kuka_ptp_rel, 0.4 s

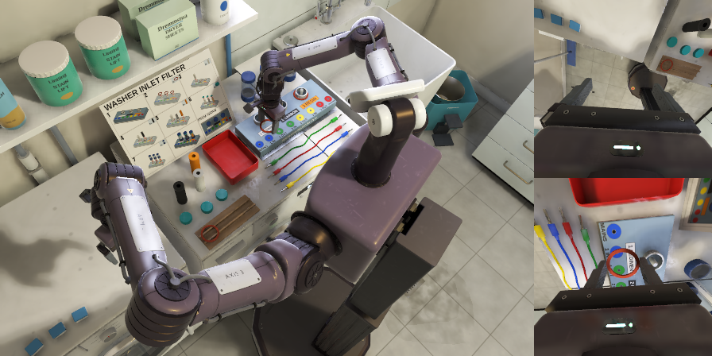R joints 94 47 -117 91 -65 2 56, 501 -270 106, 0 0 -100, 98 -21 0, 59. L joints -22 128 21 109 -72 30 129, 438 368 326, 0 0 -100, 0 -100 0, 110. Torso joints 851. Base. Camera -34 510 1320, 28 -43 -86, -79 -61 5

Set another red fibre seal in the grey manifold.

R: PTP_REL {A1 0.33, A2 3.74, A3 -1.82, A4 -11.74, A5 0.52, A6 5.13, A7 -14.37}
R: GRIP(55.5)
